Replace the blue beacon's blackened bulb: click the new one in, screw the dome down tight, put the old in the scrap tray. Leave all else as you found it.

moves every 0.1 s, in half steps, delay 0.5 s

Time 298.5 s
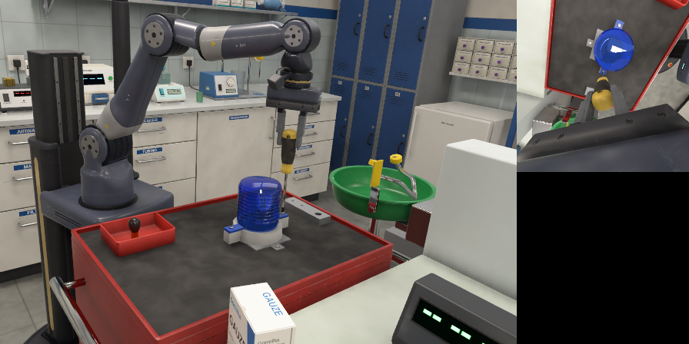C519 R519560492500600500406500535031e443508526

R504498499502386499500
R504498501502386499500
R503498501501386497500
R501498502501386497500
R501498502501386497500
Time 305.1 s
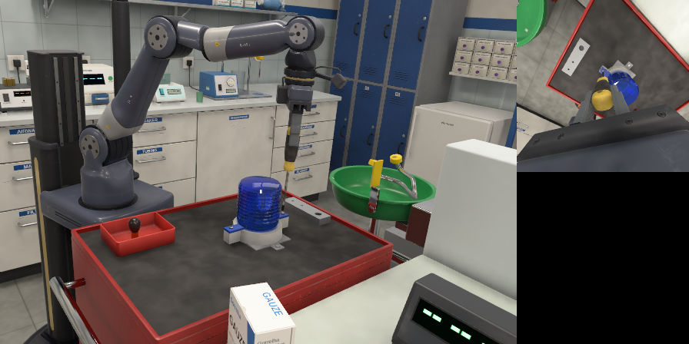C519 R521559493499600500516501401031e445510526

R492498503501388497500
R492496501501384497500
R493496498501384497500
R493498498501388497500
R493500498499394498500
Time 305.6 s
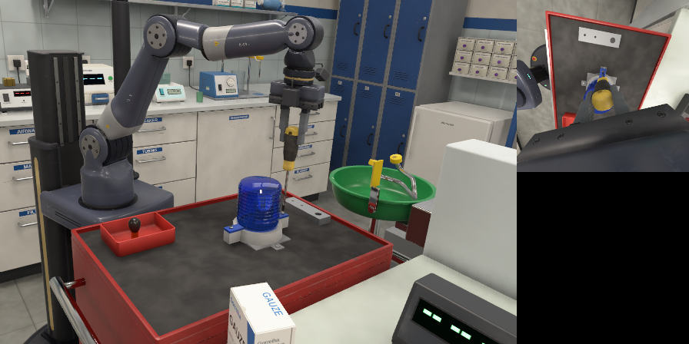C519 R521559494500600501591501459031e444509527

R493508498500434500500
R496514499500478500500
R498510501
R498504501500500500500
hold
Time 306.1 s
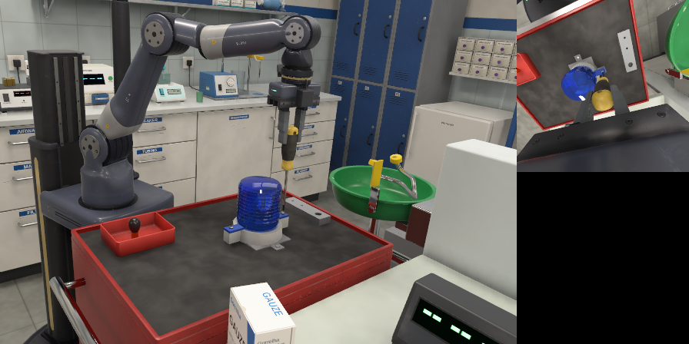C519 R519559494500600501573499568031e442508527

hold
R500504500500548500500
R503506501500596500500
R503506501499612503500
R504506501499616503500
R504506499498616501500
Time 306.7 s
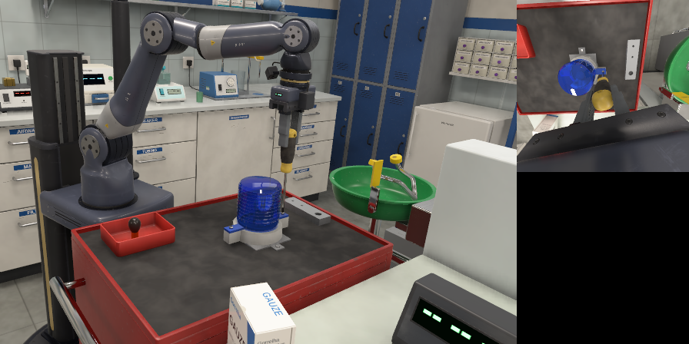C519 R519560494500600500559500581031e442508527

R504506499498616501500
R503506497499616503500
R502506495501618502500
R501506496500616500500
R499506496498616501500
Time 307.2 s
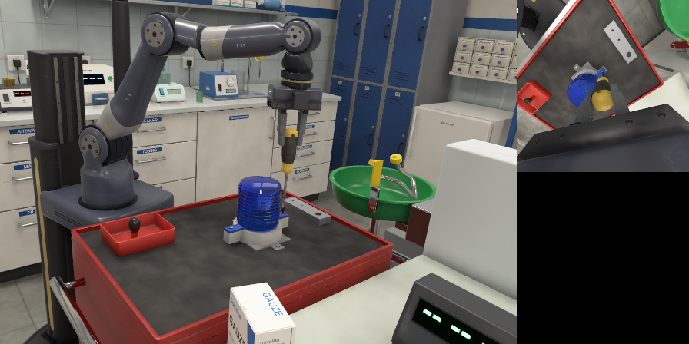C519 R520560494500600500596500528031e443508527

R499506496499616503500
R498506494501616502500
R498506494501618502500
R496506495499616503500
R495506498499616503500
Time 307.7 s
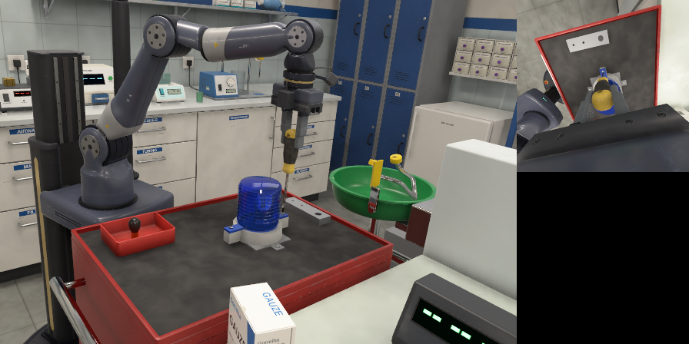C519 R521560493500600501561500421031e444509527

R493506498499616503500
R493506498501616502500
R493506498501618502500
R494506500499616503500
R494506502499614503500
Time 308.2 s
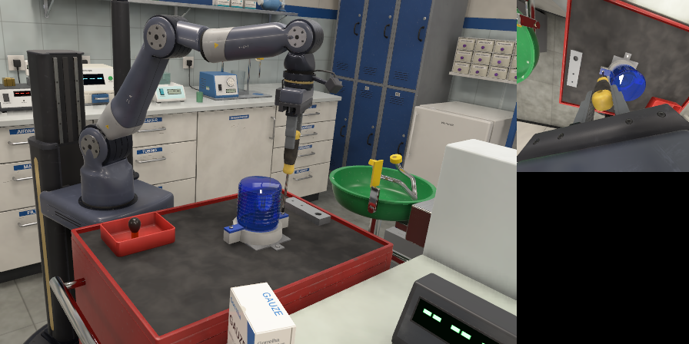C519 R521560492500600500460500409031e444509526

R492506503501616502500
R492504503500608500500
R497496503500568500500
R499490503501518502500
R500488500502458499500
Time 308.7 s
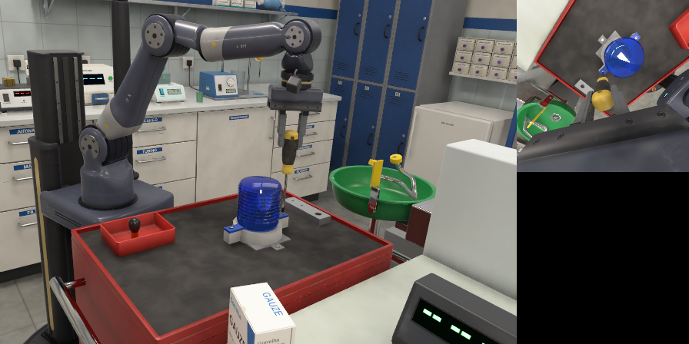C519 R520561491500600500400500493031e443509526

R501494497501410497500
R501498497501392497500
R501498497502386499500
R502496499502386499500
R503498501501386497500
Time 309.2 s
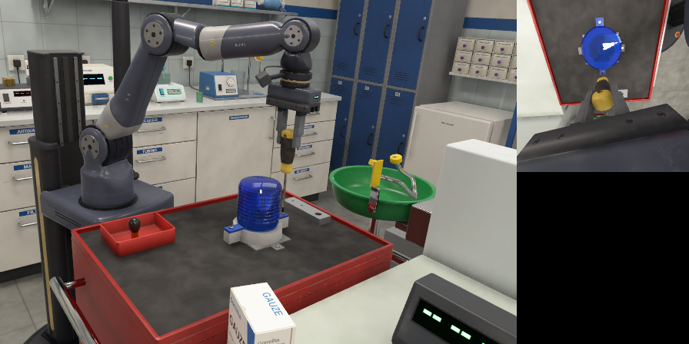C519 R519560492500600500420499559031e443508527

R503498501501386497500
R501498502499386498500
R501498504499384498500
R500498506502386499500
R499498504502386499500
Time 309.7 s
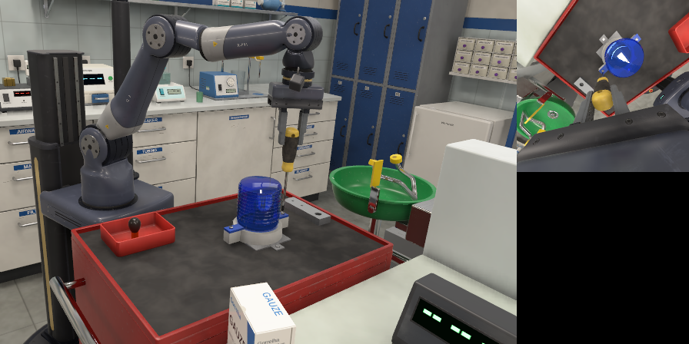C519 R520559491500600501405500467031e444509526

R499498504501386497500
R498498505501386497500
R495498504502386499500
R493498505502386499500
R493498505501388497500
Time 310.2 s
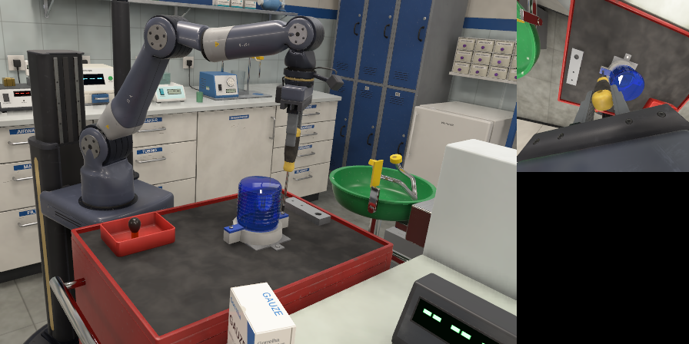C519 R521559492500600501484501401031e445510526

R492498503501386497500
R492498501501386497500
R494498500501388497500
R494496500501388497500
R493498498499386498500
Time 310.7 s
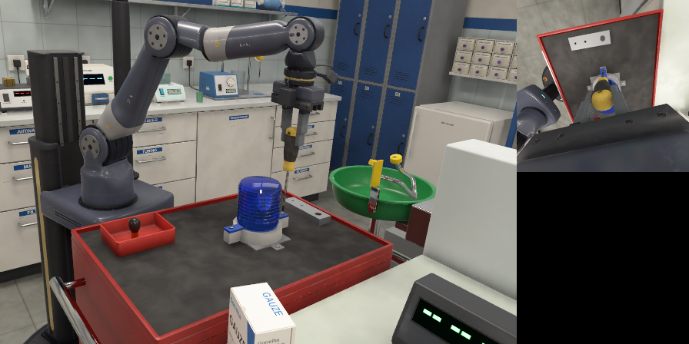C519 R521559494499600501580501440031e444509527

R492500496499394498500
R493508498502434499500
R496512499
R498508501
R498506501500500500500
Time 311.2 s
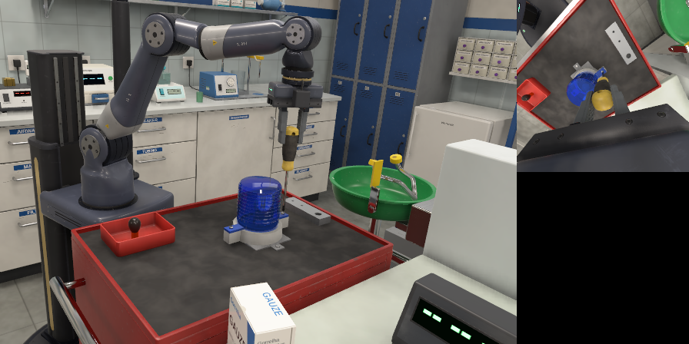C519 R520559494500600501591500542031e443508527

hold
hold
R501504502500548500500
R503504503499596503500
R503504503499612503500
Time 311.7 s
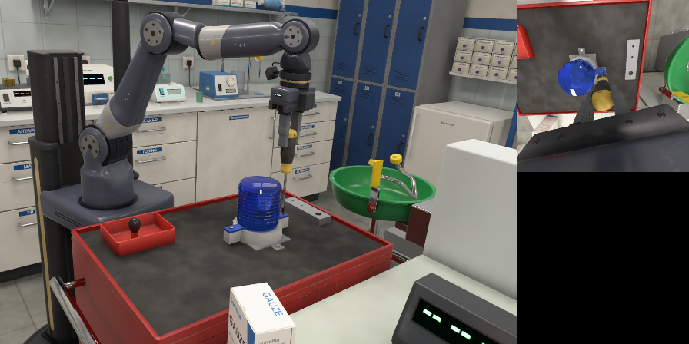C519 R519561494500600501559499581031e442508527

R503504501498616501500
R502504499500618500500
R503504497501616502500
R503504497501616502500
R503504497499616503500
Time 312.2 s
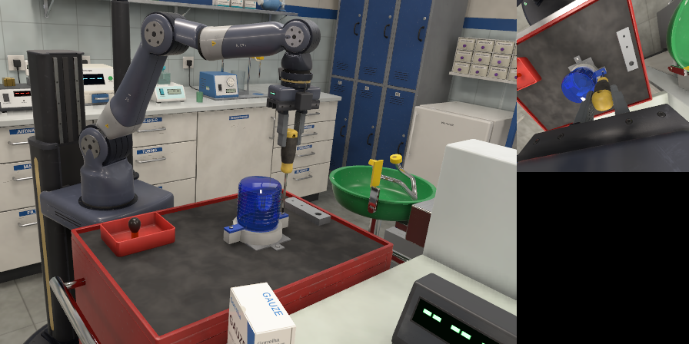C519 R520561494500600500588500548031e442508527

R501504496499616503500
R499504496498616501500
R498504494498616501500
R498504494501614502500
R498504494501616502500
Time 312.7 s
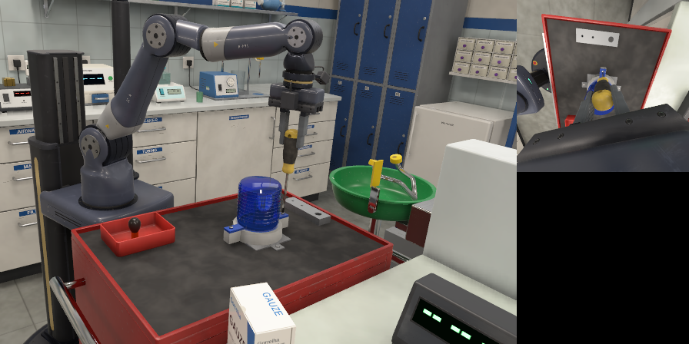C519 R521561494500600501588500453031e444509527

R497504497499618503500
R495504498499618503500
R493504498500616500500
R493504498500618500500
R494504500501616502500
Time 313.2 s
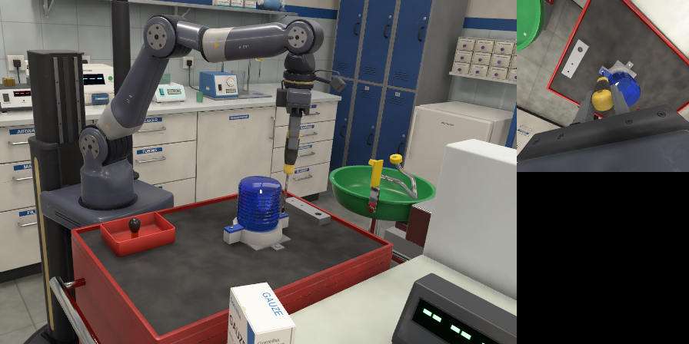C519 R521561492500600501491501400031e444509526

R494504500501616502500
R492504503501616502500
R492504503500616500500
R495502504501608502500
R497496503501568502500
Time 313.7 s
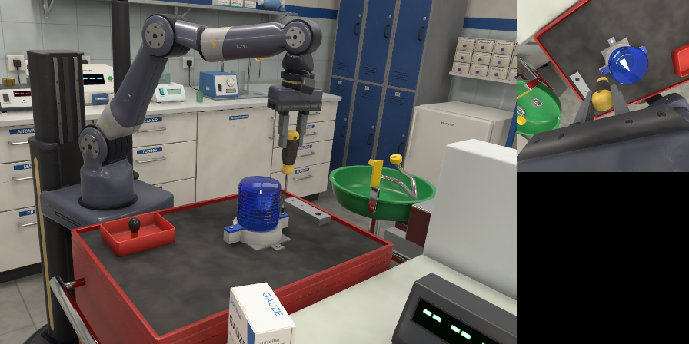C519 R520561491500600500408500462031e443509526

R499488503500518500500
R500486500502458499500
R501492497502410499500
R501500497502390499500
R501498497501388497500
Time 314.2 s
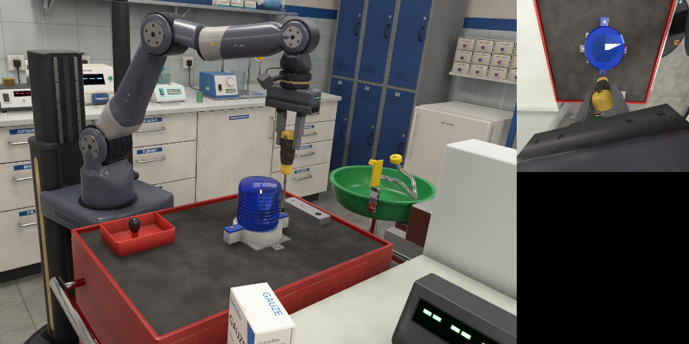C519 R519561492500600500418500557031e442508526

R502498499501384497500
R503498501501386497500
R503498501501386497500
R501498502502386499500
R501498504500386500500
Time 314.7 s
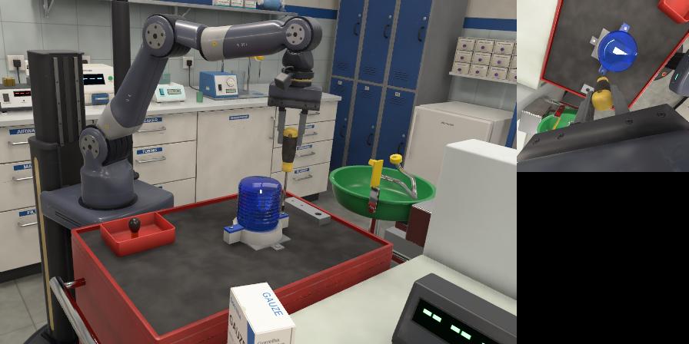C519 R520559492499600501400499499031e443509526

R502498506501386497500
R498498505501388497500
R497498503501384497500
R498498505502386499500
R496498506500388500500
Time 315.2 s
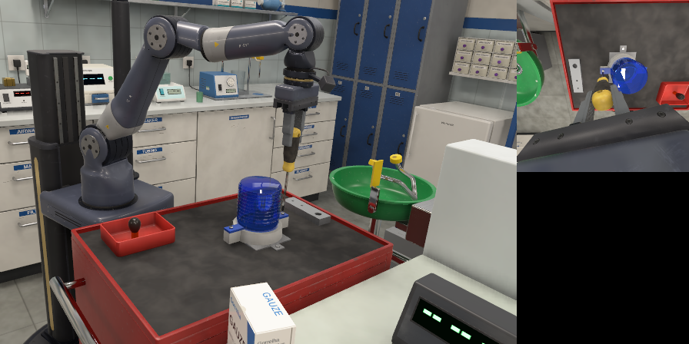C519 R521559492500600501454501411031e444510526

R495498504501386497500
R493498505501384497500
R492498503501386497500
R492496503501388497500
R491498499502388499500
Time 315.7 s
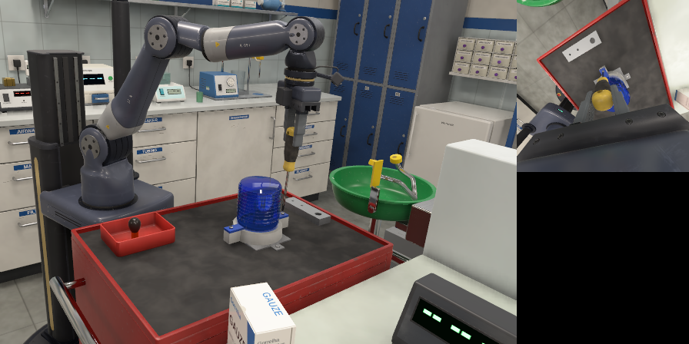C519 R521559493499600501556501417031e445510526

R491498499500384500500
R493498498501384497500
R493500498501394497500
R495508498502434499500
R498512501500478500500
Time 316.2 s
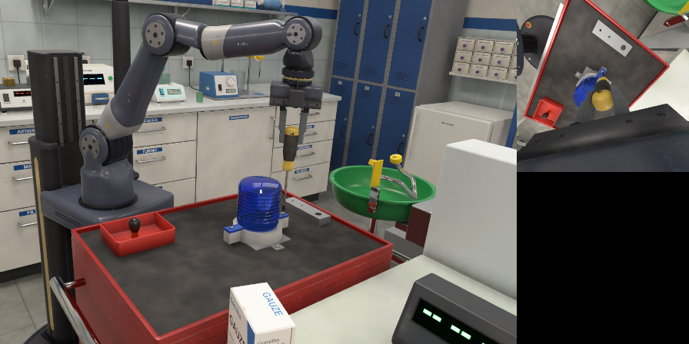C519 R520559494500600501600500510031e443508527

R498508501500496500500
hold
hold
R500504500500548500500
R501506502498596501500
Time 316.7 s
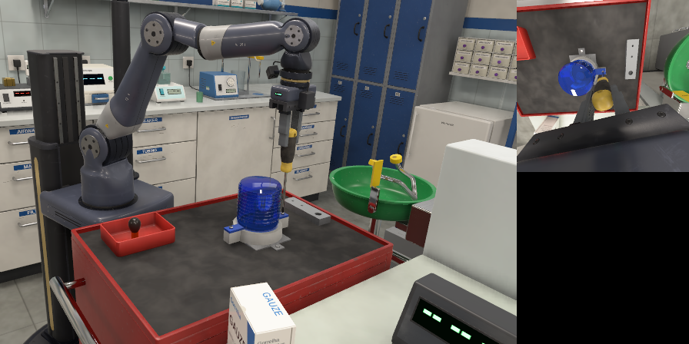C519 R519560494500600501560500580031e442508527

R503506501498616501500
R504506501499616503500
R504506499499616503500
R504506499498618501500
R501506497498618501500
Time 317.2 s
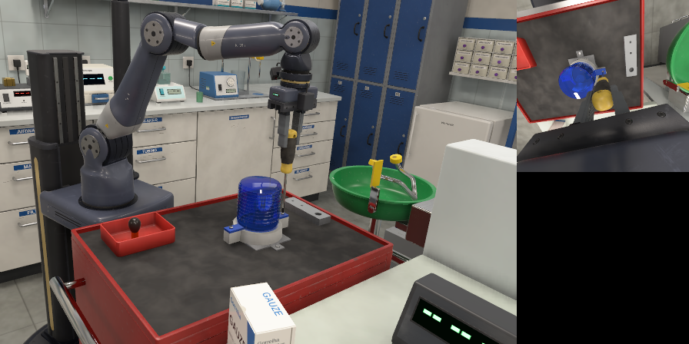C519 R519561494500600501569500573031e442508527

R501506496501616502500
R501506496501616502500
R501506496499616503500
R499506496499616503500
R498506494501616502500
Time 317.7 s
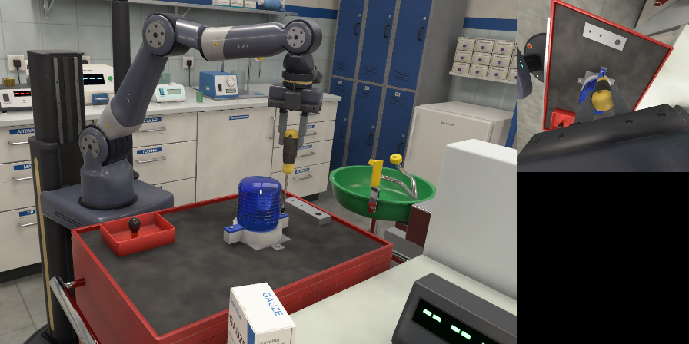C519 R520561494500600500597500474031e443508527

R496506495501618502500
R496506495501612502500
R495506498501586502500
R499498503500466500500
hold
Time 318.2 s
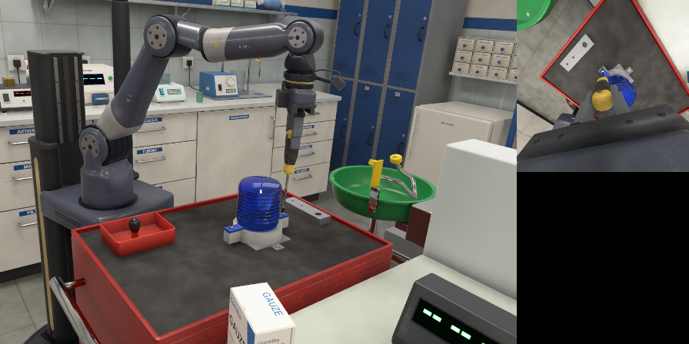C519 R521561493500600500513500401031e444509527

hold
R497498499
hold
R497500499500506500500
R497502499500520500500
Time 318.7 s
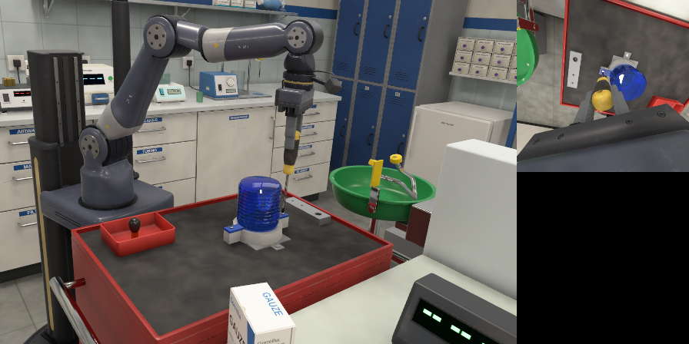C519 R521561492500600500474500403031e444509526

R497504499500532500500
R496504499500538500500
R496504499500540500500
R497504499500540500500
R497504499500542500500
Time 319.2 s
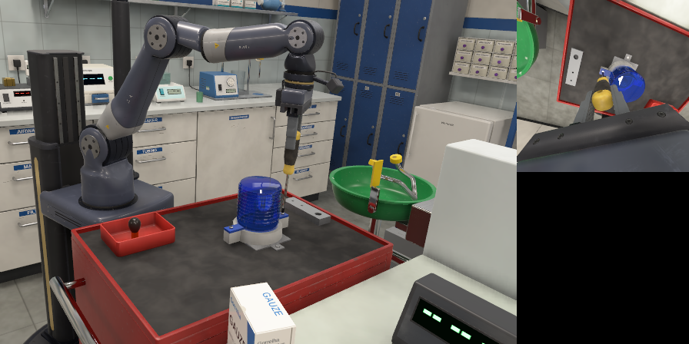C519 R521561492500600500472500404031e444509526

R497504499500542500500
R497504499500538500500
R497504499500528500500
R497504499500520500500
R497504499500518500500
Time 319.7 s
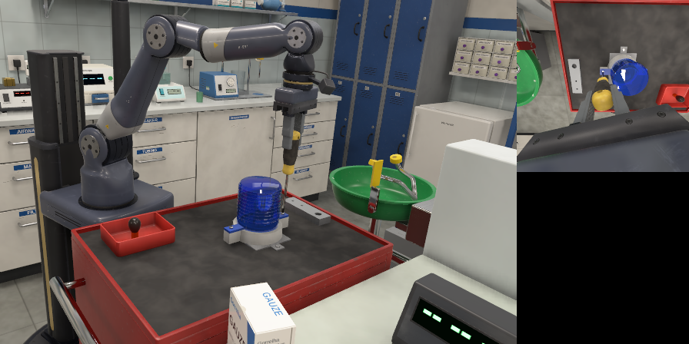C519 R521561492500600500443500418031e444509526

R497504499500518500500
R497504499500518500500
R497504499500518500500
R497504499500518500500
R497504499500518500500
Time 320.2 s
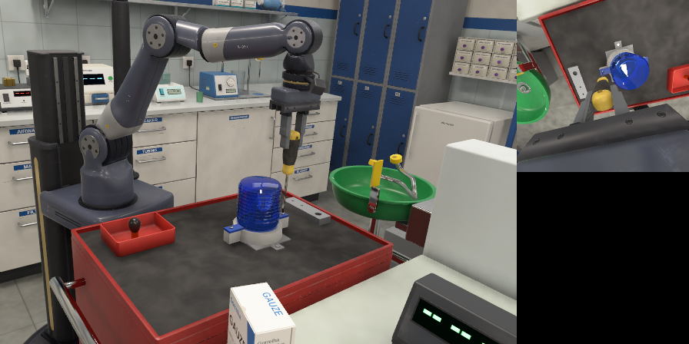C519 R520561492500600500425500434031e444509526

R497504499500520500500
R497504499500518500500
R497504499500518500500
R497504499500518500500
R497504499500520500500
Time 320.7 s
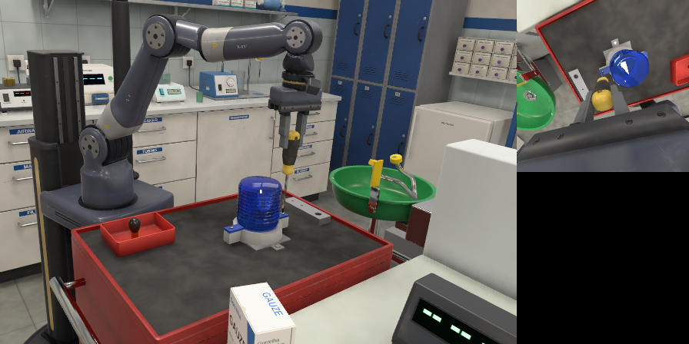C519 R520561491500600500419500442031e444509526

R497504499500520500500
R498504501500518500500
R498504501500518500500
R497504499500520500500
R497504499500520500500
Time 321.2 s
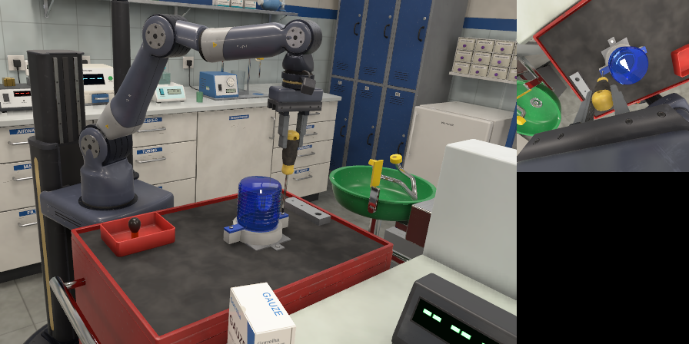C519 R520561491500600500412500453031e444509526

R497504499500518500500
R497504499500518500500
R497504499500520500500
R497504499500520500500
R497504499500520500500
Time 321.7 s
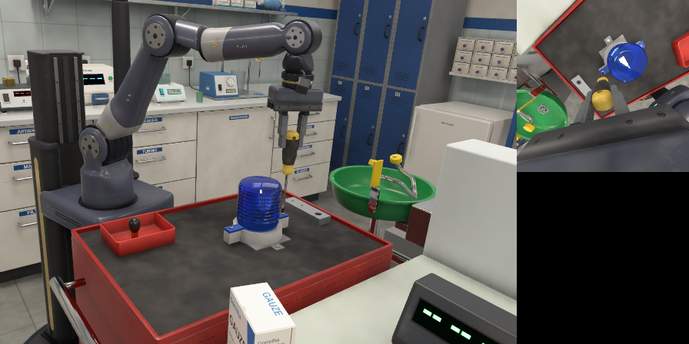C519 R520561491500600500407500464031e443509526

R498504501500518500500
hold
hold
R497504499
hold
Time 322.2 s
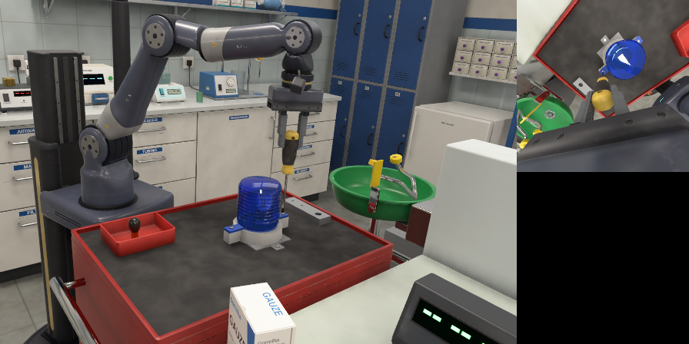C519 R520561491500600500403500475031e443509526

R497504499500502500508
R498504501500490500500
R500500500500486500500
R500494500500490500500
R491482503
R472468516
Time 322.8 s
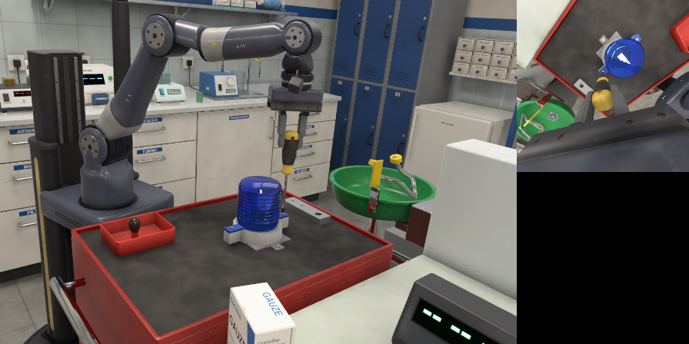C519 R520561491500600500402500479031e443509526

R449468529
R424482538502502499500
R408494522506504500500
R403498484511506502500
R407502442516510503500
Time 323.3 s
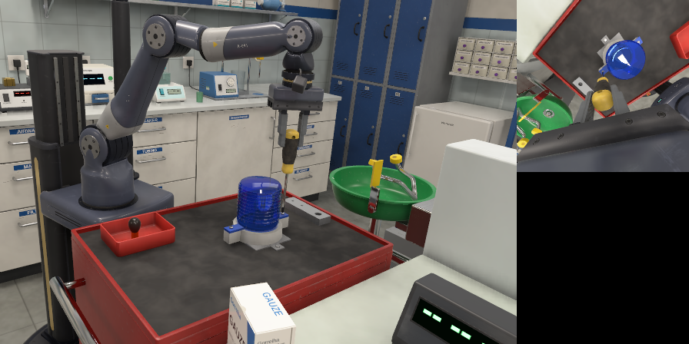C519 R519559492500600500404500472031e443509526

R414508412518512504500
R425514397518512504500
R442524389516510503500
R451534386512508504500
R459540383510506505500
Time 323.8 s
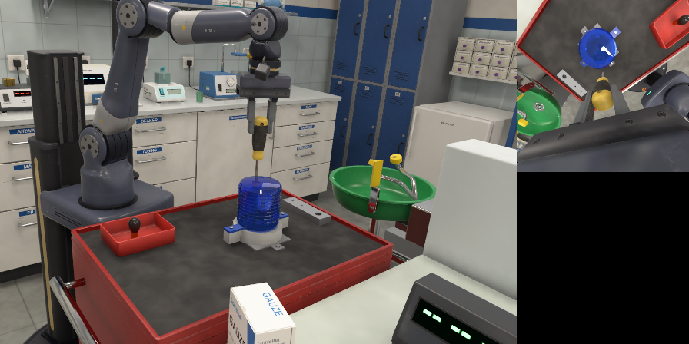C519 R500556496500600504403501474031e425499533

R464538394508506504500
R470534411507506502500
R478528438504504501500
R488528466
R495528474500500500500
